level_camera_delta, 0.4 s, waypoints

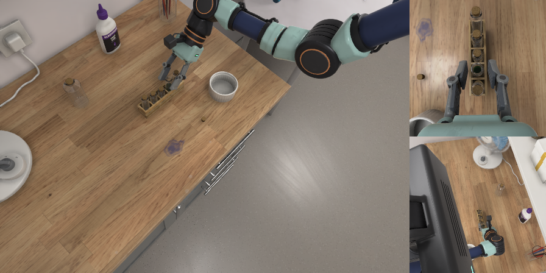R -35 701 493, -44 75 -49, -74 0 67, 36. Base. Camera 771, 9 91 41, 99 -10 0

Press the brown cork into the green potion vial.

R524446488501510499500 B500500500
